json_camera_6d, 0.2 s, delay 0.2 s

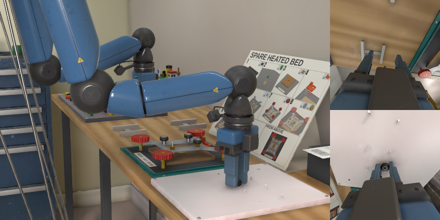R 163 158 1153, 0 98 21, -72 14 -68, 26. L -69 -4 1642, 0 98 21, 37 20 -91, 64. Base. Camera 405, 0 -98 -20
{"right": {"position": [0.163, 0.158, 1.153], "rotation": [0.697, 0.151, -0.701, -0.717, 0.145, -0.682], "gripper": 0.026}, "left": {"position": [-0.069, -0.004, 1.642], "rotation": [0.929, -0.076, 0.362, 0.370, 0.196, -0.908], "gripper": 0.064}, "base": [0.000, 0.000, 0.000]}

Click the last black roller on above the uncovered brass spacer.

{"right": {"position": [0.163, 0.155, 1.152], "rotation": [0.697, 0.151, -0.701, -0.717, 0.145, -0.682], "gripper": 0.000}, "left": {"position": [-0.069, -0.005, 1.642], "rotation": [0.929, -0.076, 0.362, 0.370, 0.196, -0.908], "gripper": 0.064}, "base": [0.000, 0.000, 0.000]}
